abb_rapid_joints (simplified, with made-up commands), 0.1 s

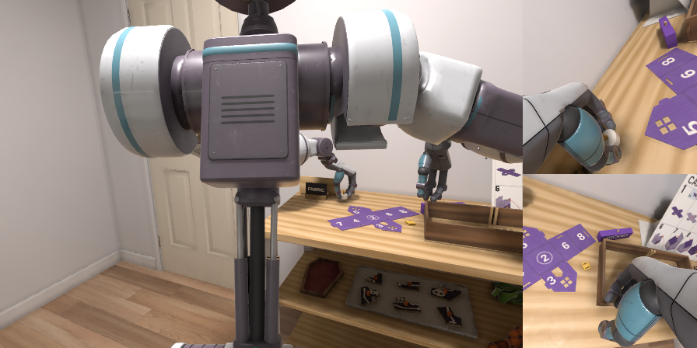R joints -4 68 28 133 62 -101 78, 429 -467 163, -27 31 -91, 59 -69 -41, 34, tips 21 31 153, 30 85 154, 6 85 154. L joints 89 -1 -76 56 66 -50 -7, 816 -288 37, 1 0 -100, -49 87 0, 29, tips 22 -32 153, 30 -81 155, 5 -82 155. Torso joints 479. Base. Camera -515 -57 473, 96 10 -24, 9 -99 -4
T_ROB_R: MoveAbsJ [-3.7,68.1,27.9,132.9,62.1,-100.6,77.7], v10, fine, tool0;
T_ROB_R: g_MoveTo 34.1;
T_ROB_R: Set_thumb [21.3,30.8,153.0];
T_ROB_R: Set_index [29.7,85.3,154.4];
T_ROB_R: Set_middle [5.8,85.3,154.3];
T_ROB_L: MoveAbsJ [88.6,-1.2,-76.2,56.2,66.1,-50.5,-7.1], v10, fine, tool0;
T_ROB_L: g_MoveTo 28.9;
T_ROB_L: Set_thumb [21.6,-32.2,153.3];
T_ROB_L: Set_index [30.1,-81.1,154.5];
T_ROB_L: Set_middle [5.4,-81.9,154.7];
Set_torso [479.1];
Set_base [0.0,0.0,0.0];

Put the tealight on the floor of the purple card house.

T_ROB_R: g_MoveTo 33.6;
T_ROB_R: Set_thumb [21.3,30.1,153.0];
T_ROB_R: Set_index [29.6,85.5,154.5];
T_ROB_R: Set_middle [5.8,85.4,154.3];
T_ROB_L: MoveAbsJ [88.9,0.1,-77.3,62.3,59.9,-52.1,4.6], v300, fine, tool0;
T_ROB_L: g_MoveTo 13.9;
T_ROB_L: Set_thumb [21.5,-39.0,152.1];
T_ROB_L: Set_index [29.8,-78.0,153.7];
T_ROB_L: Set_middle [5.7,-78.2,153.7];
Set_base [-0.2,0.0,0.0];
